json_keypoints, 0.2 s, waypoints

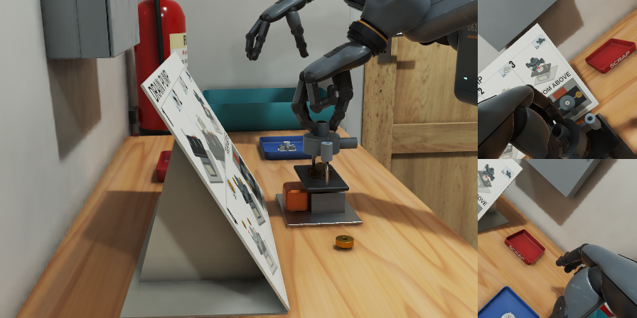R 531 -190 233, 0 0 -100, 100 0 0, 96, tips 17 -13 122, 29 106 123, 6 107 125, -18 107 121. L 559 201 152, 1 -1 -100, -99 13 -1, 18, tips 17 -30 123, 25 -65 124, 6 -64 124, -13 -41 58. Camera 858 1059 341, -18 -95 -27, -98 19 -2
{"right": {"points": [531.4, -190.1, 352.9, 473.0, -190.4, 233.1, 589.0, -190.3, 232.7], "thumb": [16.9, -12.7, 121.9], "index": [29.1, 106.0, 123.5], "middle": [5.6, 107.0, 124.6], "ring": [-18.0, 106.8, 121.1]}, "left": {"points": [558.1, 202.1, 271.9, 540.8, 203.6, 151.6, 578.2, 198.7, 152.1], "thumb": [16.6, -30.1, 122.6], "index": [25.1, -64.7, 124.3], "middle": [5.6, -64.0, 123.9], "ring": [-13.4, -41.1, 57.9]}}

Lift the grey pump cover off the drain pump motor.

{"right": {"points": [531.4, -190.0, 352.9, 473.0, -190.3, 233.1, 589.0, -190.3, 232.7]}, "left": {"points": [558.3, 201.9, 280.7, 548.3, 202.7, 160.6, 570.9, 199.7, 160.8], "thumb": [18.2, -45.8, 118.5], "index": [24.2, -55.6, 122.2], "middle": [5.6, -57.1, 121.7], "ring": [-13.3, -41.3, 57.7]}}
